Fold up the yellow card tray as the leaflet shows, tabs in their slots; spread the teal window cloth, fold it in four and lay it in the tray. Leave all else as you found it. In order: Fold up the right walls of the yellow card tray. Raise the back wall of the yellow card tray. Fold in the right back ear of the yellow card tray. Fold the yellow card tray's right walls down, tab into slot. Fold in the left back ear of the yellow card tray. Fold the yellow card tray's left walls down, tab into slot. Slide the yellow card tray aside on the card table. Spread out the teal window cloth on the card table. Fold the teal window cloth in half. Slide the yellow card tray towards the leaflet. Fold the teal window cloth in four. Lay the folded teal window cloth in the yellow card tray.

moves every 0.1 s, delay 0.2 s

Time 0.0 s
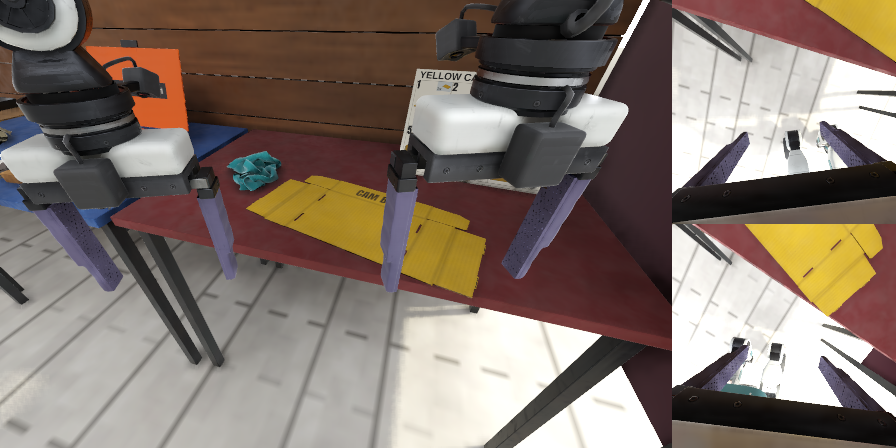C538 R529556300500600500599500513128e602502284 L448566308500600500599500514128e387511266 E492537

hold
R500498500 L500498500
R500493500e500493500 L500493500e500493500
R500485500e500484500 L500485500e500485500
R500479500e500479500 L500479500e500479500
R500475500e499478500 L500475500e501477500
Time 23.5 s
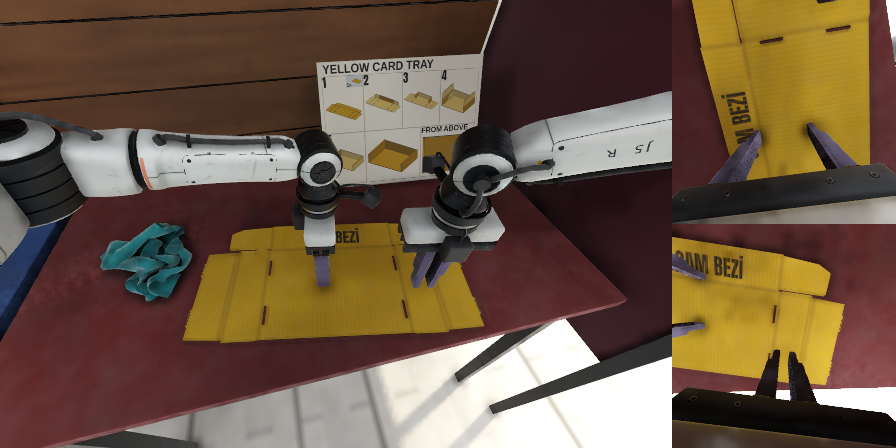C549 R543612313499600501600501504016e605513285 L492624331500600501505501400084e423541302 E500549

hold
R500501501
R502501502500500500540
R510503506500500501540
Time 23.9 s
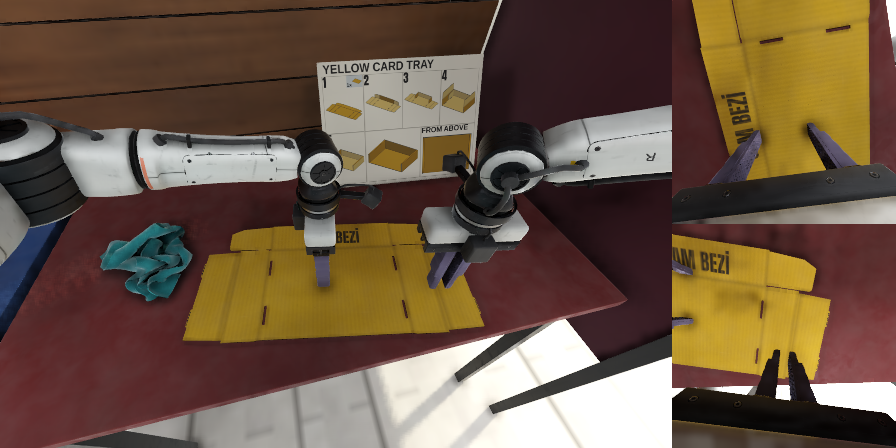C549 R545612313500600500600500504016e607514283 L492624331500600501505501400084e424541302 E500549

R518505511500500503540e517513489
R523506513499500504540e521519486
R523506513499499504525e519517486
R519507512500499503500e513510489
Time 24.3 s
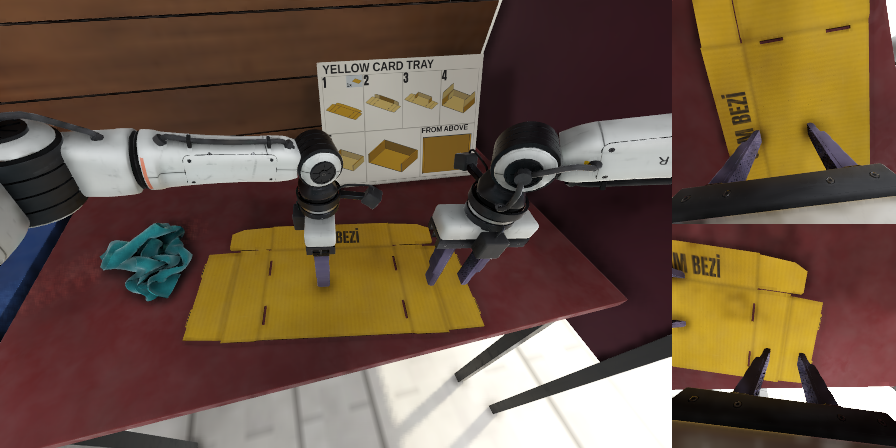C549 R552614317496600500600504505056e613519279 L492624331500600501505501400084e423541302 E500549

R515510510500500502500
R509514506500500501500
R504517504
R500519502500500500500
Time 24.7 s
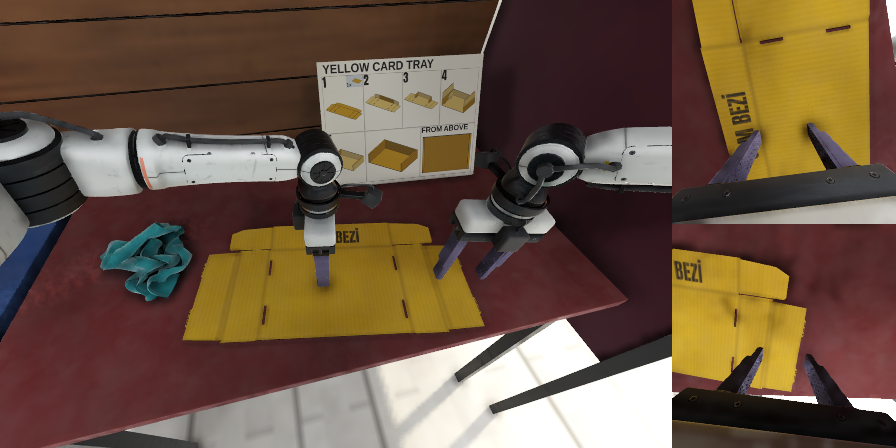C549 R558618321492600500600508505075e617523276 L492624331500600501505501400084e423541302 E500549

R498519501
R497512501
R494504501
R488504500
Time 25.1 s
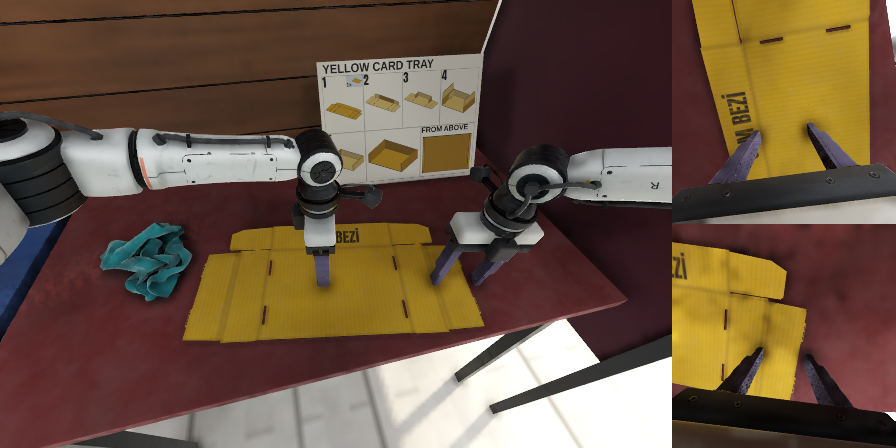C549 R558624321493600500600507505075e616526279 L492624331500600501505501400084e423541302 E500549

R483503500
R485503499
R491502500
R492499500
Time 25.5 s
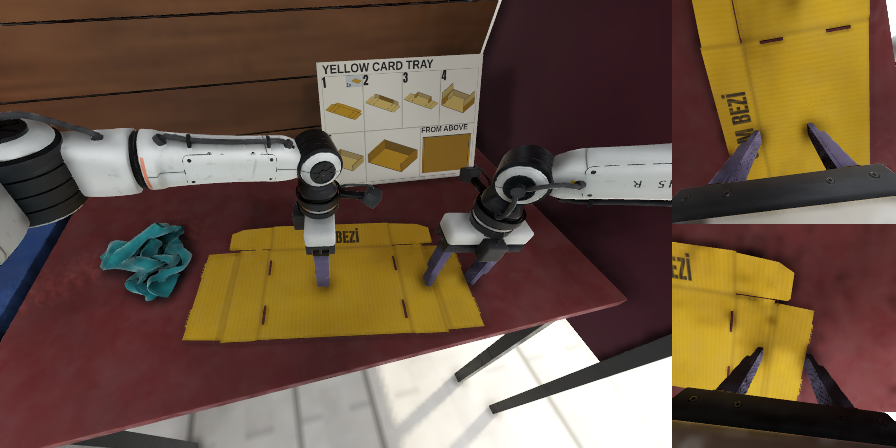C549 R555624321495600500600505505077e613525281 L492624331500600501505501400084e423541302 E500549

R491496499
R490489499
R488483500
R487481501
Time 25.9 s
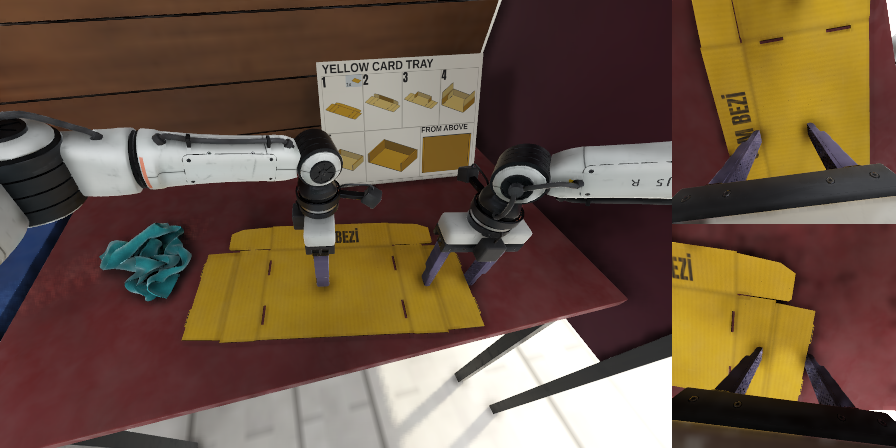C549 R554622321495600500600505505077e613524281 L491624331500600501504501400084e423541302 E500549

R484482500e498491500
R481484500e494490503
R479486500
R477489500500499504507
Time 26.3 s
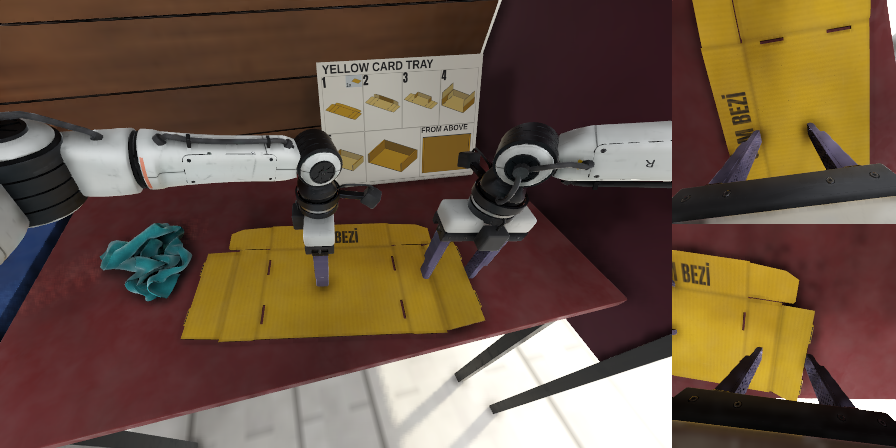C549 R551614321495600500600505505078e611520281 L491624331500600501504501400084e423541302 E500549

R477493500
R476497500
R476500500
R477504500
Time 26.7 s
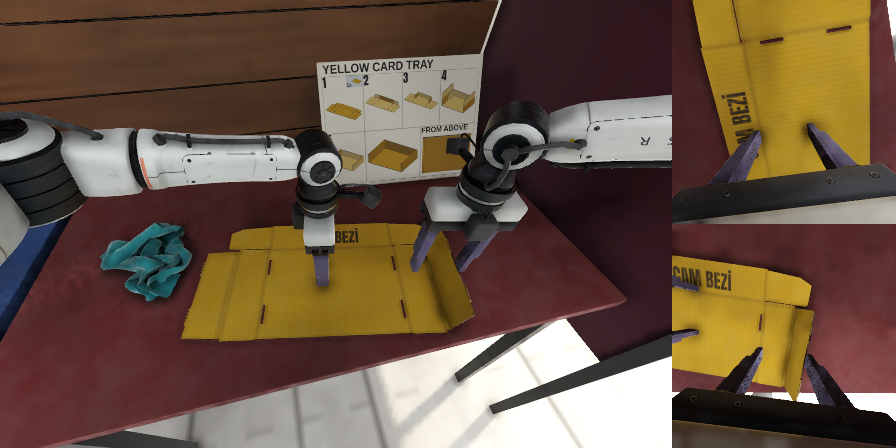C549 R543609320495600500600505505076e608517284 L491624331500600501504501400084e423541303 E500549

R479507500
R480511500
R482511500
R488499500
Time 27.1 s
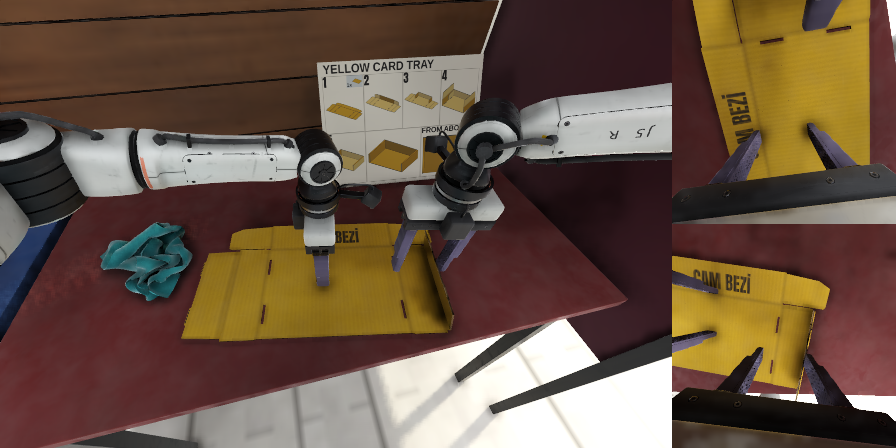C549 R534609320493600500600507505074e602517289 L492624331500600501504501400084e424541303 E500549

R497486500500500501500e500491497
R518485502500500500500e513491488
R541493503500500499500e527498479
R551498503500500498500
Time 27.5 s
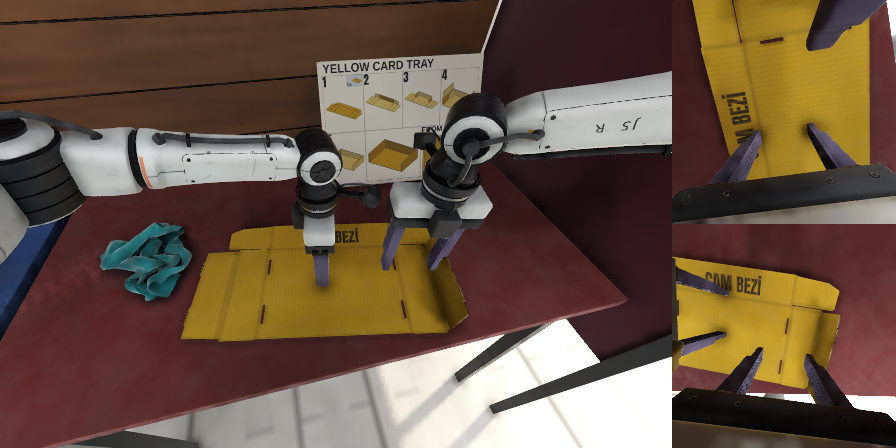C549 R534606320493600500600507505075e603515288 L492624331500600501504501400084e424541302 E500549

R552499503500500497500
R551499504500500497500
R551500504500500497500
R546505503500500497500e517505480
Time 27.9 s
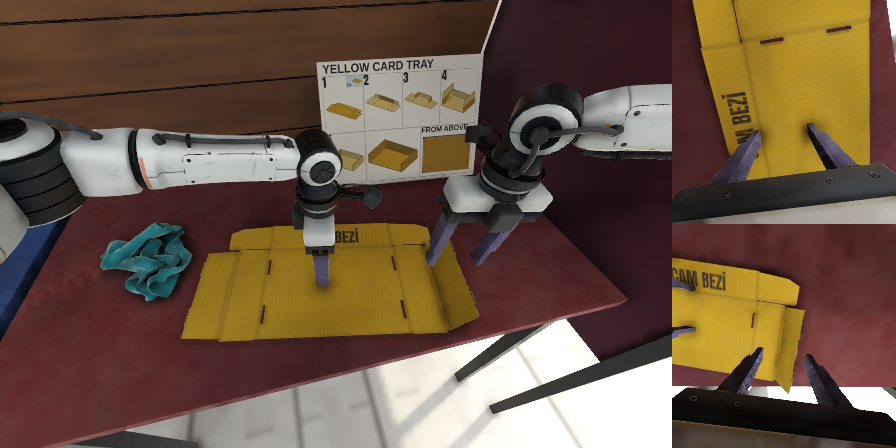C549 R557605321496600500600504505075e616518276 L491624331500600501504501400084e423541302 E500549

R537513502500500497500
R521528502
R506541501e500519506
R496541501e495519512
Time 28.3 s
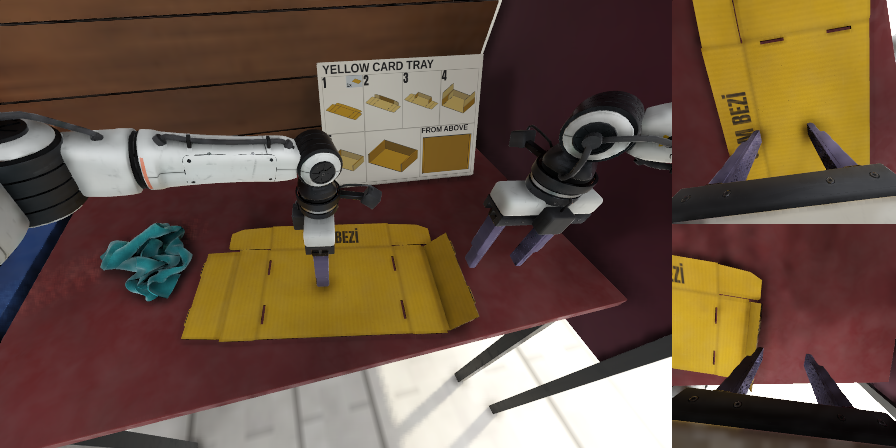C549 R572611322499600501600501505075e622522269 L491624331500600501504501400084e423541302 E500549

R491534501e493515513
R493520501500500500500
hold
hold
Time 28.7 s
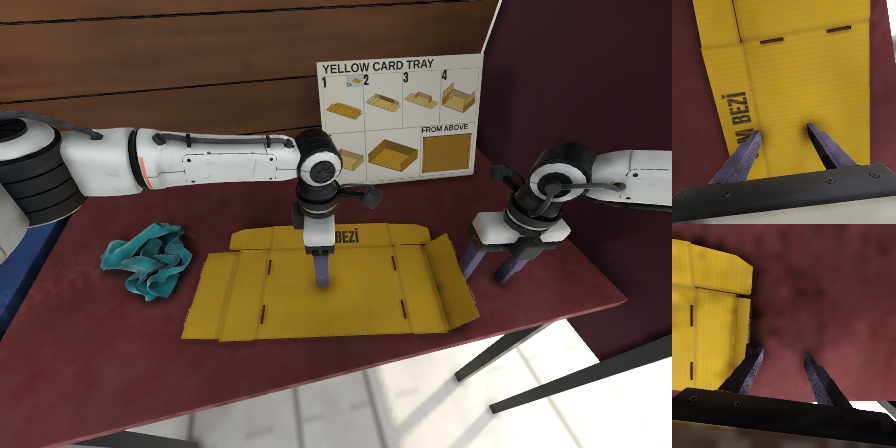C549 R570625322500600500600500505075e620528274 L491624331500600501504501400084e423541302 E500549

hold
R489503500
R478503500
R474503499
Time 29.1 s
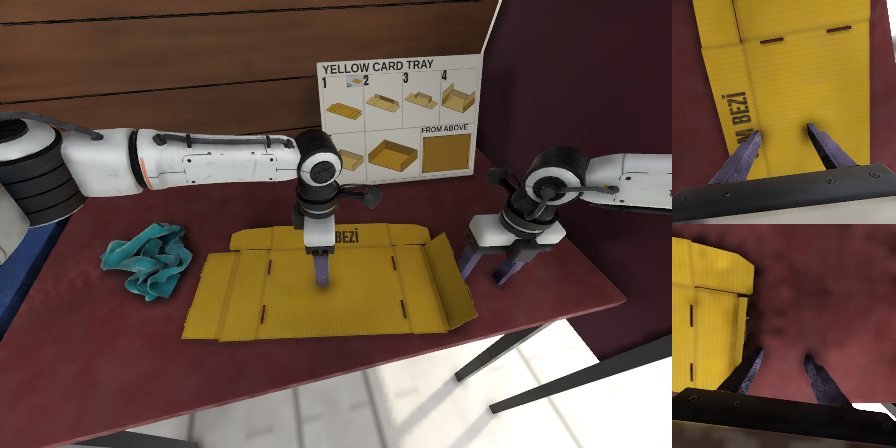C549 R568625322500600500600500505074e619528275 L491624331500600501504501400084e423541303 E500549

R478503499
R486503499
R492502500
R493500500
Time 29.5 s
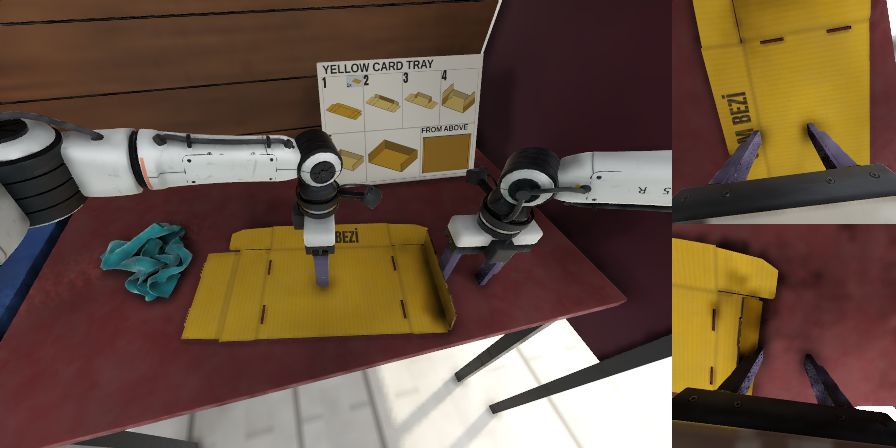C549 R560625321501600500600499505072e615527280 L491624331500600501504501400084e423541302 E500549

R493497500
R492493500
R490489500
R488487500
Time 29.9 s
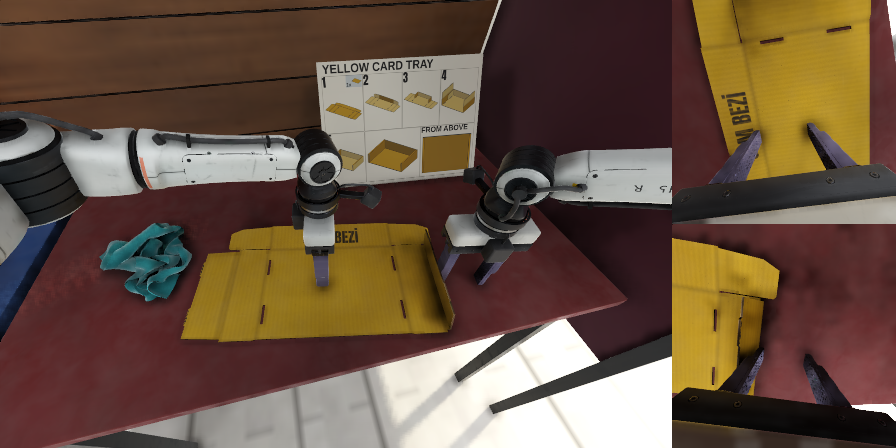C549 R560623321501600500600499504072e614527280 L491624331500600501504501400084e423541302 E500549

R486486500
R483486500
R481486500
R478488500
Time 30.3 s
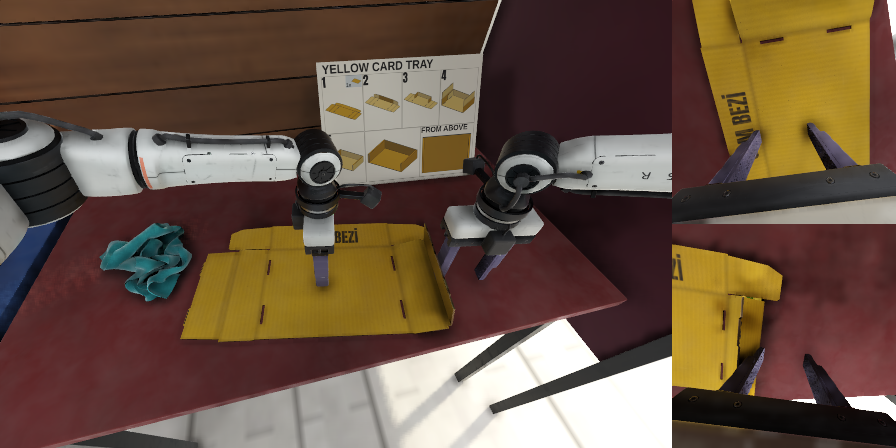C549 R558618321502600500600498504071e613524280 L491624331499600501504501400084e423541302 E500549

R477491499e491493507
R475495499e487493510
R475498499
R480496499
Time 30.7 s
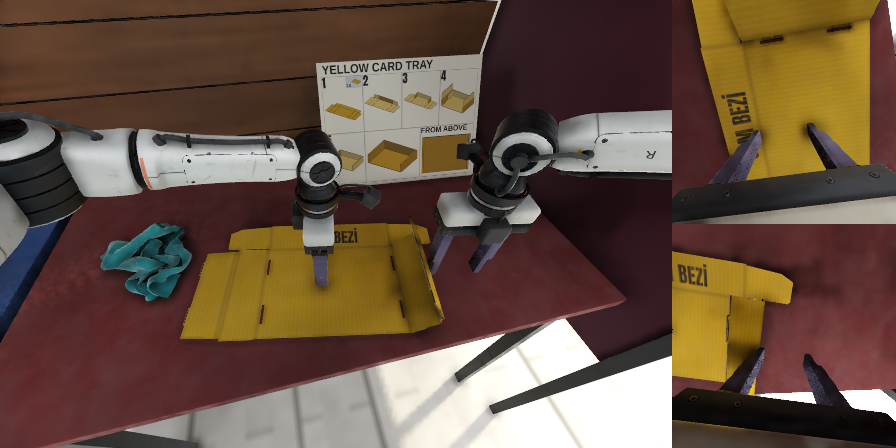C549 R550611321500600501600500505073e611521283 L491624331499600501504501400084e423541303 E500549

R484490500
R487486500
R489484500
R487487499
